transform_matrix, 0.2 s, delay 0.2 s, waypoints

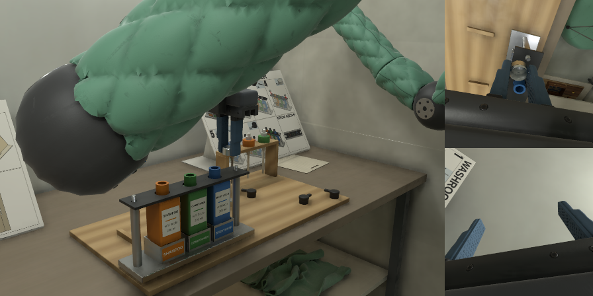R 937 -290 467, 60 76 -25, -18 44 88, 110. L 624 133 193, 1 0 -100, -100 2 -1, 24. Base. Camera 7 753 444, 69 -67 -28, -70 -72 0
right matrix: -0.778 -0.176 0.603 0.937 0.487 0.436 0.756 -0.290 -0.396 0.882 -0.254 0.467; gripper: 0.110
left matrix: -0.021 -1.000 0.006 0.624 -1.000 0.021 -0.004 0.133 0.004 -0.007 -1.000 0.193; gripper: 0.024
base: 0.000 0.000 0.000

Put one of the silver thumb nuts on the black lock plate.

right matrix: -0.778 -0.178 0.603 0.937 0.487 0.436 0.757 -0.289 -0.397 0.882 -0.253 0.467
left matrix: -0.020 -1.000 0.001 0.610 -1.000 0.020 -0.005 0.127 0.005 -0.001 -1.000 0.182; gripper: 0.001
base: 0.000 0.000 0.001
